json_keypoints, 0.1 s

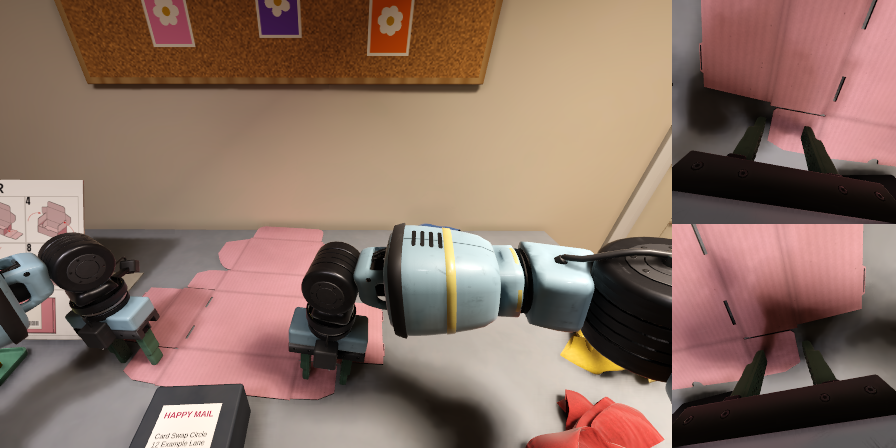R 508 18 19, 0 8 -100, -11 -99 -8, 50. L 543 346 15, -1 -8 -100, -11 -99 8, 50. Base. Head 0 31. Camera 220 0 483, 85 0 -52, 0 -100 0
{"right": {"points": [508.7, 8.7, 138.7, 512.0, 52.7, 21.7, 504.5, -16.8, 16.4]}, "left": {"points": [544.6, 355.2, 134.4, 539.0, 311.1, 17.6, 546.8, 380.7, 12.0]}, "base": [0.0, 0.0, 0.000], "head": [0.000, 0.550]}

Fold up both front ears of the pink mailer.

{"right": {"points": [508.7, 8.7, 135.7, 512.0, 52.7, 18.7, 504.5, -16.8, 13.4]}, "left": {"points": [544.7, 355.4, 130.4, 539.0, 311.1, 13.6, 546.8, 380.7, 8.0]}, "base": [-0.2, -0.1, 0.000]}
